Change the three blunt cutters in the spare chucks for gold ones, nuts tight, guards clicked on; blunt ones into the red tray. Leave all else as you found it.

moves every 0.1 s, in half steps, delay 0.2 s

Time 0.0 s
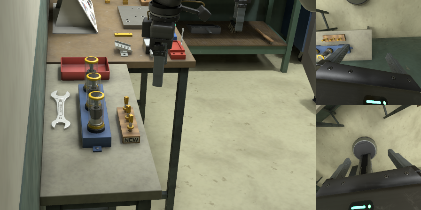C528 R572624620500600500511500599110e582551681 L510618506500600500490500401110e567543477

hold
L508500504
L520502513
L535502521
L551504532
L560504538
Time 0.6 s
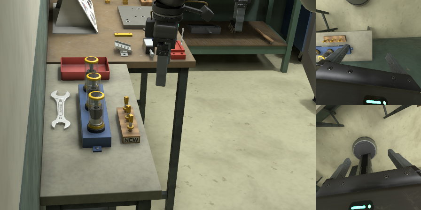C528 R572624620500600500511500599110e582551681 L514618508500600500490500401110e568542475

L561506539
L551506532
L537504523
L522502513e507494500
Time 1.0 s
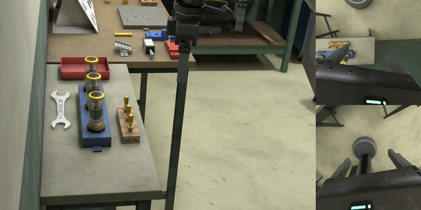C528 R572624620500600500511500599110e582551681 L526619516500600500490499401110e570542472

hold
hold
hold
L500500500
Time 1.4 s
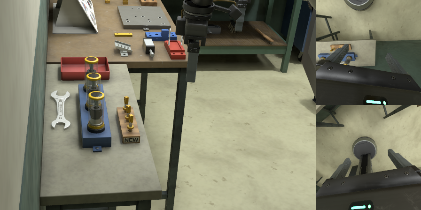C528 R572624620500600500511500599110e582551681 L529620518500600500490500401110e571541471

B504500499
B515500498
B529500496
B542500494
B552500492
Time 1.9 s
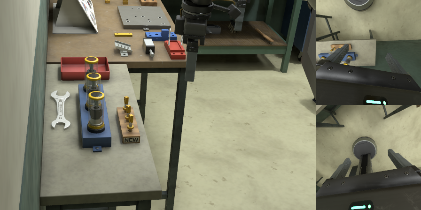C528 R570624620499600500511500599110e577551682 L526619518499600500489500401110e565541472

B558499491
B561499490
B560499491
B556500493
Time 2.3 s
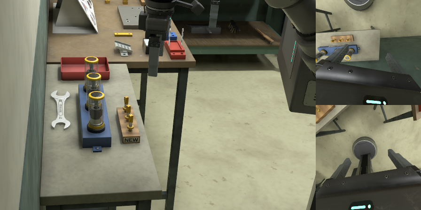C528 R547625625500600500514500599110e556551687 L501620524500600500487500401110e539541478

B546500494
B535500495
B521500496
hold
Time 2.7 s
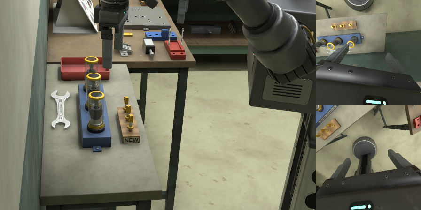C528 R526625630500600500516500599110e538551692 L477620530501600500485500401110e517541482

hold
hold
hold
hold
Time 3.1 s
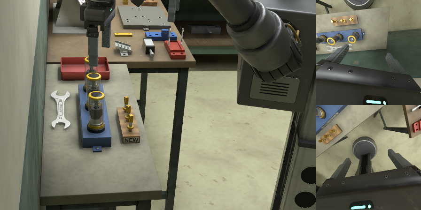C528 R524624631500600500516500599110e537551692 L476619531500600500484500401110e515541483

hold
hold
hold
hold
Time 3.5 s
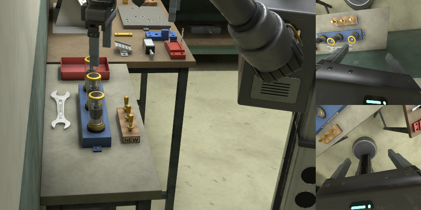C528 R523625631500600500516500599110e537551692 L474620531500600500484500401110e515541483

hold
R479506505500518500460e506492498 L496510518500516500460
R458514511500540500460e511482492 L493520540500536500460
R435522516500564500460e513474483 L489534566500560500460
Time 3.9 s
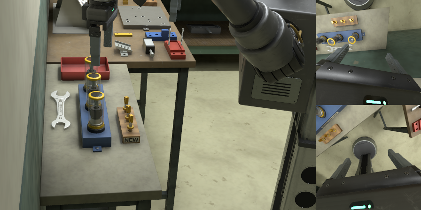C528 R523625631500600500517500599110e537550692 L475620531500600500483500401110e514541484

R417528522500584500463e505476476 L486542582500576500500
R400530527500596500500e485498476 L485550594500588500466
R395532526501600502500e466522481 L484552596500592500500
R395534526501604502500e457530479 L484552599500592500500
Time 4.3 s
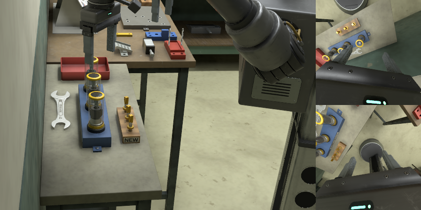C528 R509629634501600500563499578067e537547687 L473627546500600500440500420074e507543498

R396536525501604502500e461522471 L484550599503592500500
R397534526500602503500e459526468 L485550598503592500500
R396534525500602503500 L486554595501594502500
R396534525501604502500 L486564585501592502500e477544587
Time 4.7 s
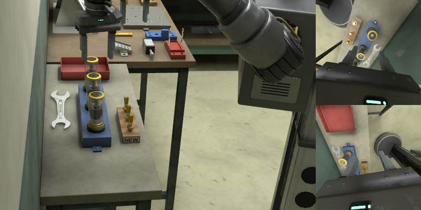C528 R487637640501600500599499514062e528552681 L469638567501600500403501475062e501548518

R395536526501604502500 L487578570500590500500e475554571
R398534523501598502500 L491588539500578500500e471560541
R407530519501592502500e455546439 L498588511501562502500e469560515
R430522512501572502500e466534443 L502570499503536500500e473548500
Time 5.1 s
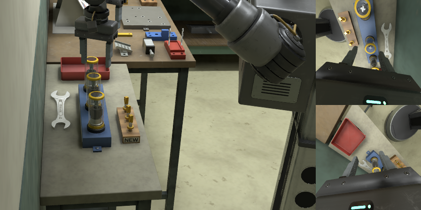C528 R462645646501600499577499436062e517563673 L466656584501600499411501546062e496558534

R452514509501550502500 L502548496501516502500e480536497
R476508505501526502500 L502524499e488522497
hold
hold
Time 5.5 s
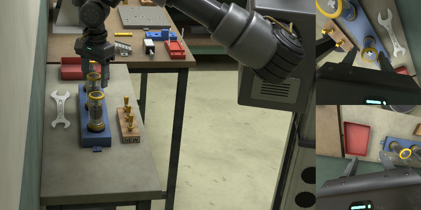C528 R451648648501600500547499412062e511569663 L467667584500600500421500561062e492567534

hold
hold
hold
L499500498
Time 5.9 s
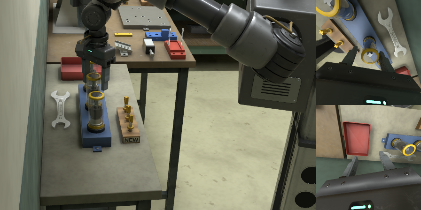C528 R451648648500600500546500411062e511569663 L467667584500600500421500561062e492567534

hold
hold
hold
L496500498
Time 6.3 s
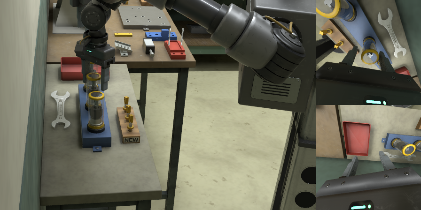C528 R451648648500600500546500411062e511569663 L466667584500600500420500561062e492567534

L492500499502500499460
L493500500502500499460
L497500500500500500460
L500500500500500500460
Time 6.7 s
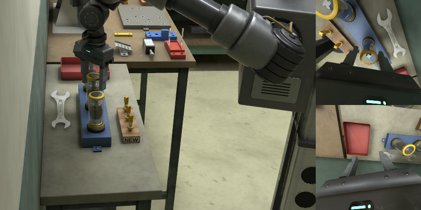C528 R451648648500600500546500411062e511569663 L465667584500600500420500561042e492567533

L500496500500500500490
L500480500498500501490
L500456500500500500490
L502426499
L502406499
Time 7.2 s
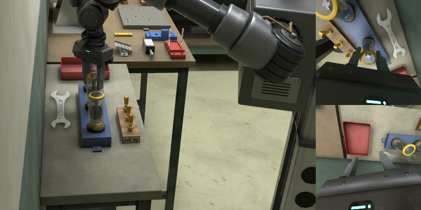C528 R451648648500600500546500411062e511569663 L465663584500600500420500560042e493565533

L502394499e539434499
L506402505
L525454524
L547516543
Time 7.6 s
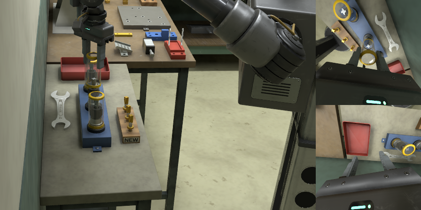C528 R451648648500600500546500411062e511569663 L465645583500600501420500560042e500552532

R498500501 L556560553
L555574554
L556580553
L558580552
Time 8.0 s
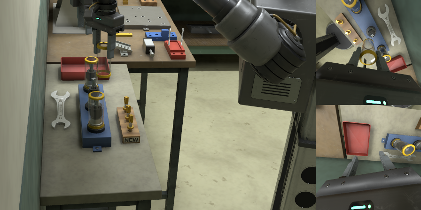C528 R451648648500600500546500411062e511569663 L475649592500600500420500560042e498557539

L555580547e494548552
L545580541
L528572524
L509558508
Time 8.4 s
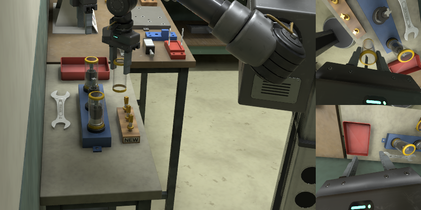C528 R451648648500600500546500411062e511570663 L486666603500600500420500560042e497568549

L500544500
L499532498
L502516499
hold
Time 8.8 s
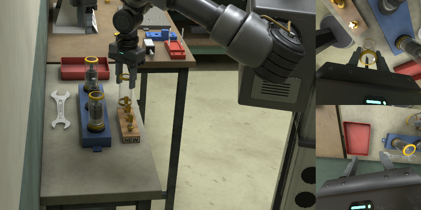C528 R451648648500600500546500411062e511569663 L488678605501600500420500560042e494575552

hold
hold
L500500500500500500520
hold
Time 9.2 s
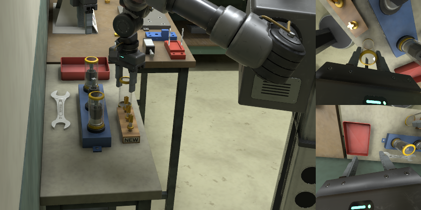C528 R451648648500600500546500411062e511569663 L488679605500600500420500560042e494575552

hold
hold
R500500497500502500500 L500498500500502500500
R501500492500512500500 L500482500500508500500
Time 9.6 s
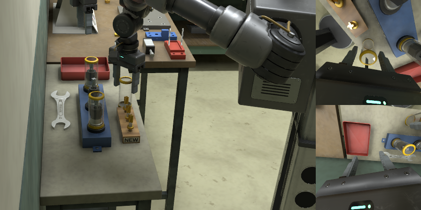C528 R451648648500600500546500411062e511570663 L488679605500600500420500561062e494576552

R505502484500522500500 L499462498500514500500
R509502471500536500500e500498497 L497438492500524500500
R511504462500550500500e501496494 L496422481500534500500
R513504453500562500500e500496490 L487426455500548500500
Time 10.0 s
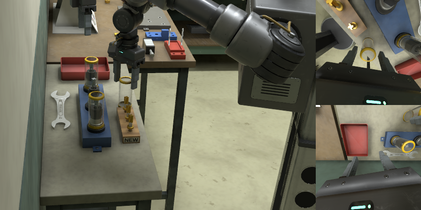C528 R452649644500600500527500404062e511570663 L488669604500600500430500571062e496570550

R514504448500570500500e498500487 L476440428500558500500
R513506443500574500500e498496484 L467452412500562500500e511442427
R514508442500576500500e499494478 L468458409500562500500e512448426
R516506444500576500500e498498477 L468460409500562500500e511458424
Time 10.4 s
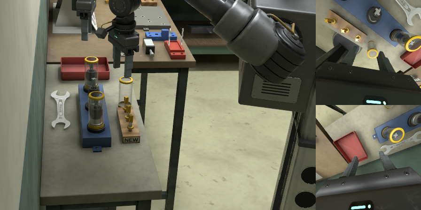C528 R454650635500600500483500401062e511569660 L484658591500600500459500591062e499556538

R517504445500574500500e496500478 L469460411500562500500e504474418
R515506446500574500500e495502476 L468460409500562500500e500486413
R514508448500574500500e495502474 L468464409499562498500e501492414
R513512450500576500500e495508476 L467468408498566501500e503498416
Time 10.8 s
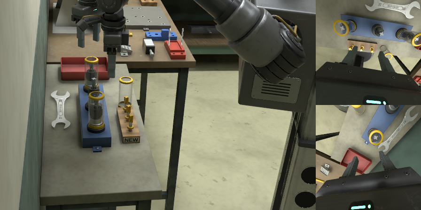C528 R458651623500600500434500425062e510569655 L477650572500600501504499600062e500550520

R512518459500576500500e493510480 L470480415498568501500e499508421
R509536471500574500500e490520487 L480524440500564500500e484532447
R505550484500570500500e486534498 L489572468499556498500e469550478
R501554494499556498500 L494592492497546500500e459566495
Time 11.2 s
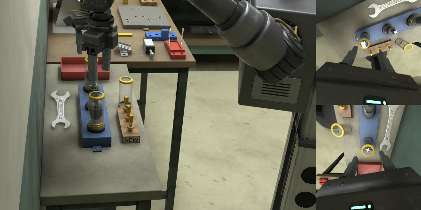C528 R460655614500600500404500471062e509571650 L471647555500600501549499587062e499552504

R498548501497540500500 L497584502498536501500e463564500
R500536503500522500500 L501564502500520500500
R503524500 L503542498501508502500
R503510498 L503520498
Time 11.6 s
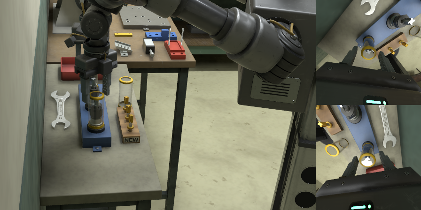C528 R460666613500600500400500502062e506579651 L470665554501600500570500571062e492565504

hold
R500500500
hold
hold
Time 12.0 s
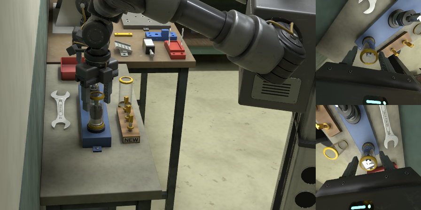C528 R460667613500600500400500502062e506580651 L471667554500600500571500571062e491566503

L500500500
L501500502
hold
hold
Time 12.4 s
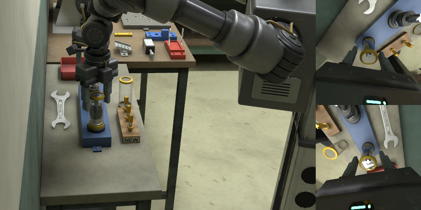C528 R460667613500600500400500502062e506580651 L470667554500600500571500571062e491566504

hold
L500500500
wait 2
R500500503 L498500501
R501500504498500501460 L498498501499500498460
R502500503498500501460 L500498500499500498460
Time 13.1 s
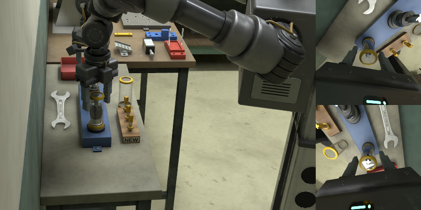C528 R460667613500600500400500502062e506580651 L470667554500600500571500571062e491567504

R501500502500500500460 L500500500500500500460
R500500500500500500460 L500500500501500502460
R499500498500500500460 L500500500500500500490
R500500500500500500490 L500500500500500500490
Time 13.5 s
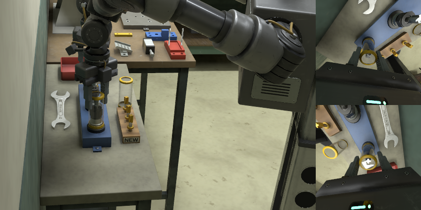C528 R460667614500600500400500502043e506580652 L470667554501600500571500571042e491567504

R500488500500500500490 L500488500500500500490
R500470500500500500490 L500470500
R500444500e514454492 L500444500
R500416500e523432488 L500416500
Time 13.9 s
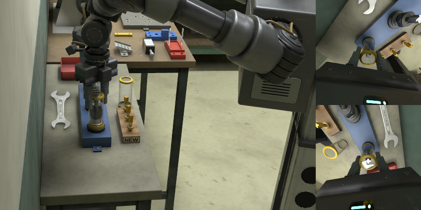C528 R460665614500600500400500502042e506579652 L470664554500600500571500571042e492565504

R502394499e527426480 L503396500
R502388499e533424478 L503388500
R498418511e530440483 L511418492
R487468532 L525468477
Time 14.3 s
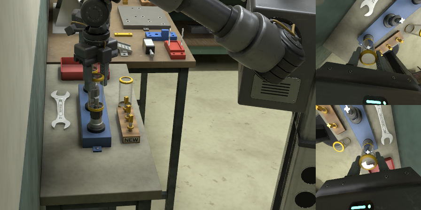C528 R460647614500600500400500502042e512564648 L470647554500600500571500571042e499553502

R479524548 L538524464
R472564556 L542564459
R470586560 L545586457e485538456
R472592560 L549592456e483542463
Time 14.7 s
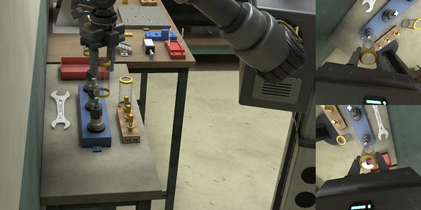C528 R458644621500600500400500502042e512564651 L476644549500600500571500571042e501553494

R478590558 L549590459
R481590551 L546590461
R485584536 L531582472e472572476
R490570517 L515568486e473568487
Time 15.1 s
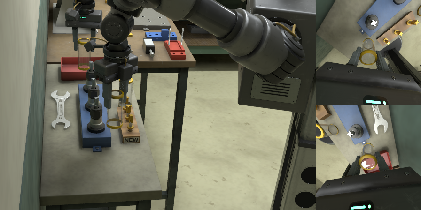C528 R452663633500600500400500502042e507577658 L486663540500600500571500571042e496564487

R496552505e491546512 L504552495
R501536502 L502538499
R504524502 L501524502
hold
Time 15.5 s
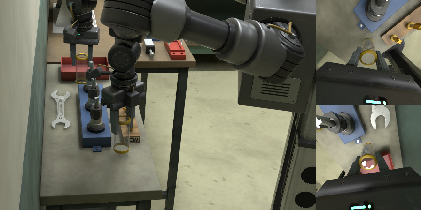C528 R450678637500600500400500502042e505587660 L489678537501600500571500571042e492575486

hold
hold
R499502498500500500518 L502502499500500500518
hold
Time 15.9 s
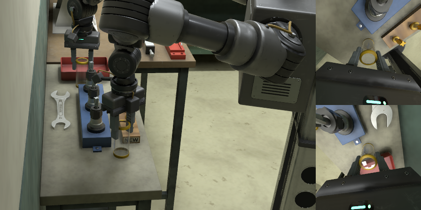C528 R450679637500600500400500502042e505588660 L489679537500600500571500571042e491576486

hold
hold
R501496502500502500500 L500496500
R501480502500510500500 L500480500500508500500
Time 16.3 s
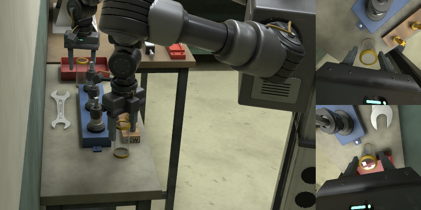C528 R450679637500600500400500502060e505588659 L490679537500600500571500571060e491576486

R502460499500518500500 L498460501500516500500
R502434496500532500500 L497436502500526500500
R506418488500544500486 L493420508500536500486
R517422465500562500500 L473422527500550500500
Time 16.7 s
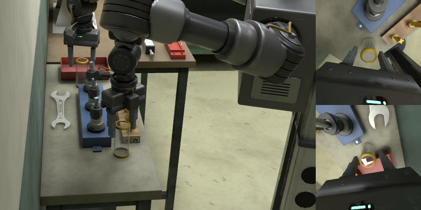C528 R450674637500600500401500512060e506584660 L489674537501600500576500565060e494570485

R528436437500576500500e511454477 L450436547500562500500e508456544
R535452419500582500500e511450464 L435452560500568500500e499464563
R535468417499584498500e507460460 L432468563500568500500
R531504427499586498500e499492468 L442504553500570500500
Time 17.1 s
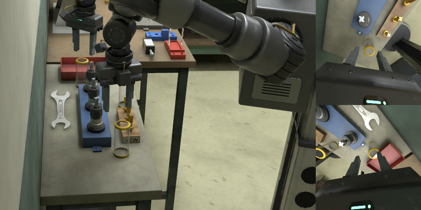C528 R454658627499600500417499556046e508574656 L482658544500600500595500530046e496561492

R522542449499584498500e489526481 L457542539501570502500
R513570473499570498500e482550496 L474568522501560502500
R503578490500552500500 L488578507500544500500
R499566498500532500500 L500566500500526500500
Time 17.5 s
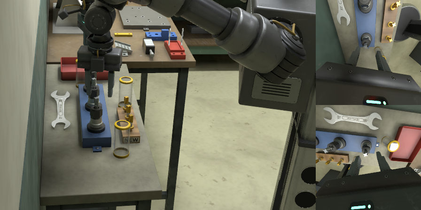C528 R460664614500600500469500595046e507577651 L470663554500600500597500476046e492564504

R500544500 L503546500501510502500e484538499
R503520500498502501500 L504522499e491526494
hold
R501500502500500500500 L500500500
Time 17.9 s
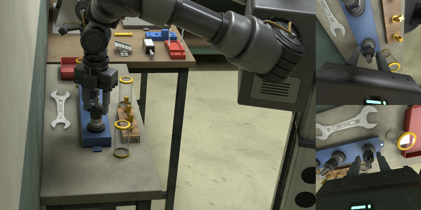C528 R460674613500600500483500599046e505585652 L470674554500600500594500465046e488572505

hold
R500500500
hold
L502498499500496500500
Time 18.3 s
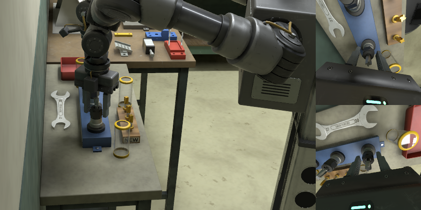C528 R460674614500600500484500599046e505585652 L470674554500600500594500465046e488572504

R503500500500500500460 L500498500500494500460
R501500502500500500460 L500498500500494500460
R501500502500500500460 L500500500500498500460
R500500500500500500460 L500500500500500500464
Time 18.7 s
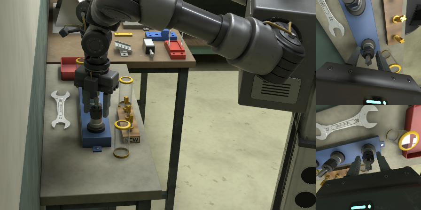C528 R461674613500600500484500599041e505585652 L470674554500600500595500468036e488572504

hold
hold
R500500500500492500500 L499500498500492500500
R500500500500450500500 L499500498500450500500
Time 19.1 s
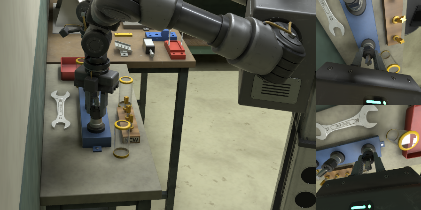C528 R461674613500600500484500599029e505585652 L470674554500600500595500468029e488572504

R500500500500404500500 L499500498500404500500
R500500500500382500500e507468490 L499500498500382500500
R500500500500380500500 L500500500500380500500
R501500502500378500500 L500500500500378500500e495516494
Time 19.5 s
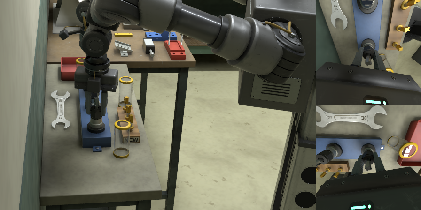C528 R461674613500600500441500581029e505582651 L470674554500600500599500514029e487575502

R501500502500380500500e506482491 L500500500500380500500
R501500502500380500500e502494496 L500500500500378500500
R500500500500378500500e502498499 L500500500500378500500
R500500500500378500500e500500500 L500500500500378500500
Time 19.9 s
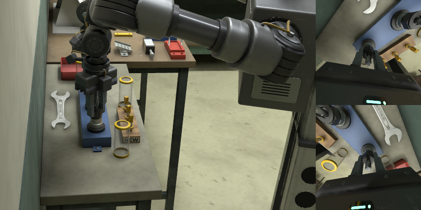C528 R461674613500600500400500505029e506578649 L470674554500600500552500586029e487579501

R500500500500380500500e500500500 L500500500499380498500
R501500502500378500500e500498503 L500500500499378498500e499508498
R501500502500378500500e500500503 L500500500500378500500e501496504
R501500502500380500500e500502503 L500500500500380500500
